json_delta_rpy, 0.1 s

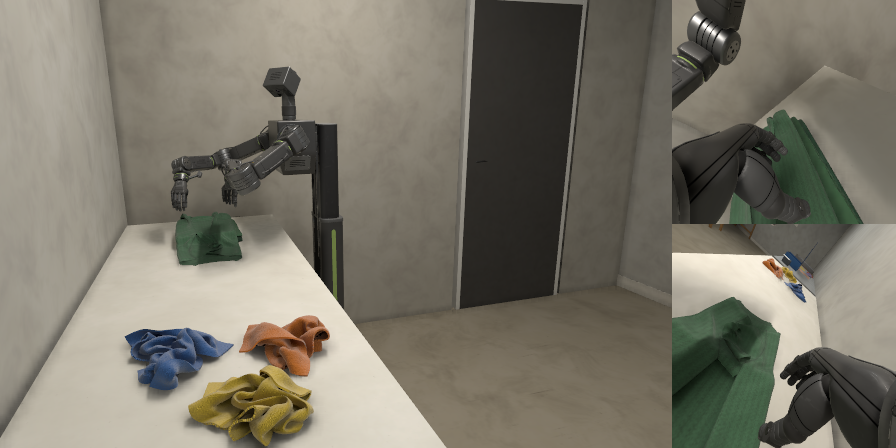R 538 -21 962, 0 0 -100, 18 98 0, 56, tips 12 5 104, 18 74 106, 3 74 105, -11 74 102, -23 76 91. L 323 -21 962, 0 0 -100, -14 99 0, 57, tips 13 -5 105, 18 -74 106, 3 -74 105, -11 -74 102, -24 -76 92. Base. Camera 462 2105 1372, -27 -93 -24, -96 28 -2

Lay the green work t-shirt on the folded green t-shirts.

{"right": {"position": {"x": 0.0, "y": 0.3, "z": 0.0}}, "left": {"position": {"x": 0.1, "y": 0.3, "z": 0.0}, "grip": 0.71}, "base": {"forward": -0.6, "left": 24.8, "turn_left": 0.0}}
